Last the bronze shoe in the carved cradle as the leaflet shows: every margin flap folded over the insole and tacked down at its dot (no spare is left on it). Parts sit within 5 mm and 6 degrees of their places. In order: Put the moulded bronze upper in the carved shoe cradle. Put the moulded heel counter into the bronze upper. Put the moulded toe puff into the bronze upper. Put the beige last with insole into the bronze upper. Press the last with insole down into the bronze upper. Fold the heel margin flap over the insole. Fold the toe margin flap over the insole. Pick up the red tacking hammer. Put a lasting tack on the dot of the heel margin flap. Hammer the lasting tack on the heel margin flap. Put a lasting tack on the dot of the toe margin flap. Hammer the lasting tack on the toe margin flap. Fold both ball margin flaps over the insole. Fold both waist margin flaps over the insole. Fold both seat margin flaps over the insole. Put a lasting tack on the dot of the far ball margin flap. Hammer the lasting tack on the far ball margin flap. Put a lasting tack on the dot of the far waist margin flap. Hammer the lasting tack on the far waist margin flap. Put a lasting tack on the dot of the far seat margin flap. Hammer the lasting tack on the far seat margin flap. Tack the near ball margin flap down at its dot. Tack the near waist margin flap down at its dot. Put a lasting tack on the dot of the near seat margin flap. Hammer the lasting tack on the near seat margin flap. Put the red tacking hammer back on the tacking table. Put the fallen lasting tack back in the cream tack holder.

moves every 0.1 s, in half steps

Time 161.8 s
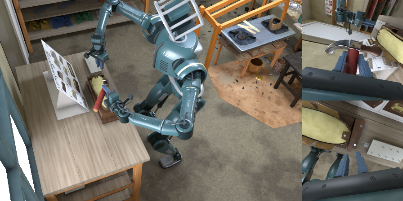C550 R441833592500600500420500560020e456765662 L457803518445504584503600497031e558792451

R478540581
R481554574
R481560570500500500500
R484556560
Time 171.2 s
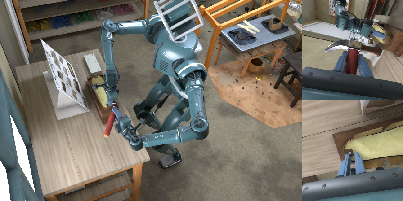C550 R461842525492600496461500592013e458766599 L473804482445502584501600499031e575787449

R497504510
R495502513
R493502515
R493502513
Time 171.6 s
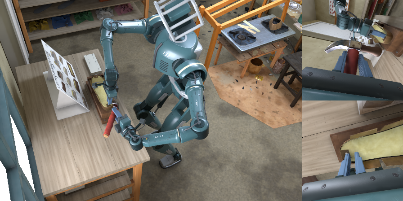C550 R460842528492600496461500592014e457766601 L473804483445502584501600499031e575787449

R495502513
R495502513
R495502511
R497502506
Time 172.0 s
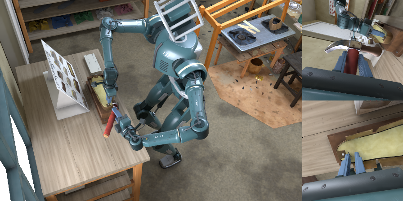C550 R459842530492600496461500592013e456766603 L473804483445502584501600499031e575787449

hold
hold
hold
hold
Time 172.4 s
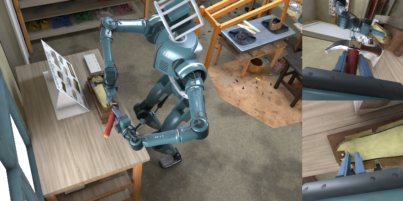C550 R459842530492600496461500592013e456766603 L473804483445502584501600499031e575787449

hold
hold
hold
hold
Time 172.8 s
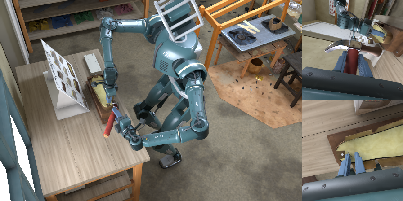C550 R459842530492600496461500592013e456766603 L473804483445502584501600499031e575787449

R500502500500498500496
hold
R500500500500500500497
hold
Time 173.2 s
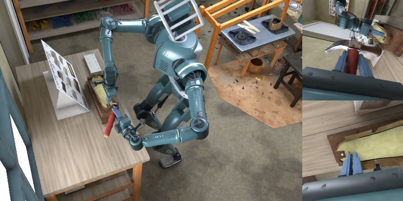C550 R459842530492600496461500592005e456766603 L473804483445502584501600499031e575787449

R502502500500500500497
hold
hold
hold
hold
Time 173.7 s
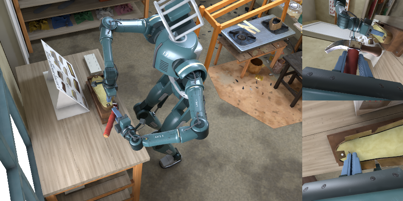C550 R459842530492600496461500592002e456766603 L473804483445502584501600499031e575787449

R500500500500500500505
hold
R502504500500500500490
R500500500
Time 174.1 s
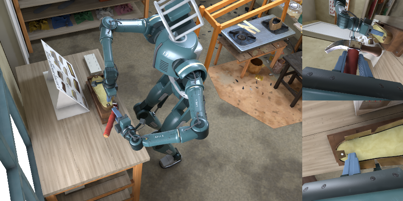C550 R459841530492600496461500592000e456765604 L473804483445502584501600499031e575787449

hold
hold
hold
hold
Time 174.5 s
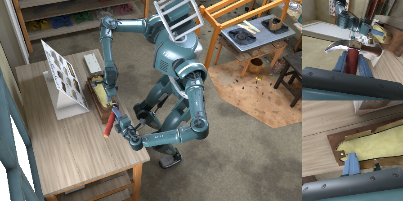C550 R459841530492600496461500592000e456765604 L473804483445502584501600499031e575787449

hold
R500496500
R500490500
R500476500
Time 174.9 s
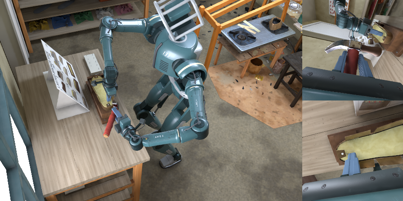C550 R459840530492600496461500592000e456765604 L473804483445502584501600499031e575787449

R500464500
R500464500
R500472500
R500484500
